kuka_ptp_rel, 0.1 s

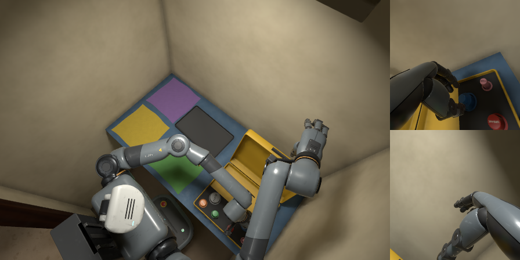R joints -30 145 61 79 122 -44 17, 648 -205 565, 44 16 -88, 83 29 47, 96, tips 17 -13 122, 29 106 123, 6 107 125, -18 107 121. L joints 104 2 -88 66 -94 44 -149, 411 -329 95, 2 2 -100, -49 87 1, 35, tips 17 -21 124, 26 -73 124, 6 -73 125, -13 -41 67. Torso joints 580. Camera 189 -209 1261, 27 33 -91, 77 -63 0

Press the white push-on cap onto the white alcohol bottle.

L: PTP_REL {A1 0.11, A2 1.16, A3 -0.15, A4 1.64, A5 -0.32, A6 -0.07, A7 0.70}
L: GRIP(35.7)
